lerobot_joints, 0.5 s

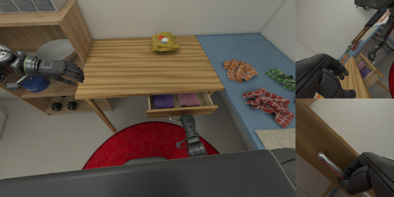R joints -37 1 5 110 156 -6 -152, 368 -235 691, 66 -2 -75, 75 -2 66, 0, tips 13 37 103, 17 42 105, 4 39 103, -10 40 100, -23 51 91. L joints 72 75 -74 99 -34 66 96, 450 245 982, 8 -43 -90, 5 90 -43, 31, tips 13 -18 104, 18 -61 105, 3 -61 105, -11 -61 102, -23 -63 91. Torso joints 671. Base. Head -6 57. Camera 120 -6 1332, 54 -5 -84, -10 -100 0
{"right_j1.pos": -36.8, "right_j2.pos": 1.4, "right_j3.pos": 4.9, "right_j4.pos": 109.8, "right_j5.pos": 155.7, "right_j6.pos": -5.5, "right_j7.pos": -152.1, "right_grip.pos": 0, "right_thumb_x.pos": 13.1, "right_thumb_y.pos": 36.7, "right_thumb_z.pos": 102.7, "right_index_x.pos": 17.3, "right_index_y.pos": 42.5, "right_index_z.pos": 105.5, "right_middle_x.pos": 4.3, "right_middle_y.pos": 39.2, "right_middle_z.pos": 102.7, "right_ring_x.pos": -9.8, "right_ring_y.pos": 39.7, "right_ring_z.pos": 100.4, "right_little_x.pos": -22.9, "right_little_y.pos": 51.3, "right_little_z.pos": 91.0, "left_j1.pos": 71.5, "left_j2.pos": 74.8, "left_j3.pos": -74.0, "left_j4.pos": 99.2, "left_j5.pos": -34.4, "left_j6.pos": 66.2, "left_j7.pos": 95.5, "left_grip.pos": 38, "left_thumb_x.pos": 12.7, "left_thumb_y.pos": -17.8, "left_thumb_z.pos": 104.4, "left_index_x.pos": 17.6, "left_index_y.pos": -61.0, "left_index_z.pos": 105.0, "left_middle_x.pos": 3.2, "left_middle_y.pos": -61.0, "left_middle_z.pos": 105.5, "left_ring_x.pos": -10.5, "left_ring_y.pos": -61.2, "left_ring_z.pos": 102.2, "left_little_x.pos": -23.4, "left_little_y.pos": -62.7, "left_little_z.pos": 91.5, "t1.pos": 670.9, "forward.pos": 0.0, "left.pos": 0.0, "turn_left.pos": 0.0, "pan.pos": -5.7, "tilt.pos": 57.3}

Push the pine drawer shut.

{"right_j1.pos": -33.8, "right_j2.pos": 2.5, "right_j3.pos": 4.2, "right_j4.pos": 108.7, "right_j5.pos": 155.2, "right_j6.pos": -3.4, "right_j7.pos": -151.0, "right_grip.pos": 0, "right_thumb_x.pos": 16.4, "right_thumb_y.pos": 59.9, "right_thumb_z.pos": 90.7, "right_index_x.pos": 16.2, "right_index_y.pos": 25.9, "right_index_z.pos": 97.0, "right_middle_x.pos": 4.2, "right_middle_y.pos": 36.9, "right_middle_z.pos": 101.1, "right_ring_x.pos": -9.8, "right_ring_y.pos": 38.8, "right_ring_z.pos": 100.4, "right_little_x.pos": -22.9, "right_little_y.pos": 51.1, "right_little_z.pos": 90.9, "left_j1.pos": 71.5, "left_j2.pos": 74.7, "left_j3.pos": -74.0, "left_j4.pos": 99.1, "left_j5.pos": -34.4, "left_j6.pos": 66.3, "left_j7.pos": 95.5, "left_grip.pos": 38, "left_thumb_x.pos": 12.6, "left_thumb_y.pos": -18.0, "left_thumb_z.pos": 104.4, "left_index_x.pos": 17.7, "left_index_y.pos": -60.9, "left_index_z.pos": 105.0, "left_middle_x.pos": 3.2, "left_middle_y.pos": -60.9, "left_middle_z.pos": 105.5, "left_ring_x.pos": -10.5, "left_ring_y.pos": -60.7, "left_ring_z.pos": 102.2, "left_little_x.pos": -23.4, "left_little_y.pos": -62.7, "left_little_z.pos": 91.5, "t1.pos": 671.1, "forward.pos": -0.1, "left.pos": 0.0, "turn_left.pos": 0.0, "pan.pos": -5.7, "tilt.pos": 57.2}
